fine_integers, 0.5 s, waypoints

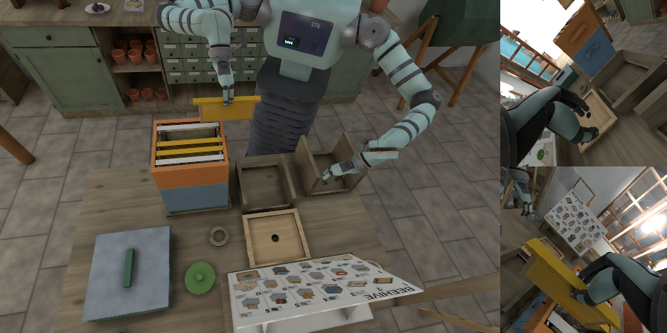R 471 -145 472, -1 1 -100, 87 49 0, 15, tips 13 25 104, 18 52 106, 3 53 105. L 489 260 265, 0 0 -100, -49 87 0, 31, tips 12 -18 104, 18 -61 105, 4 -61 105. Base. Camera 1032 82 985, -56 -12 -82, -33 94 8
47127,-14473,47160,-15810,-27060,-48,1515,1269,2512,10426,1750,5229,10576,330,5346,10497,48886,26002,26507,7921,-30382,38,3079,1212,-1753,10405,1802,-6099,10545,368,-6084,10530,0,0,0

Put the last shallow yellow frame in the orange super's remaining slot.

54726,-25530,44445,-15882,-27087,-10,59,1503,4011,9927,1667,4137,10250,347,5021,10389,48850,25998,26466,7921,-30377,42,3084,1230,-1679,10409,1801,-6094,10548,371,-6078,10533,1,-3,-1
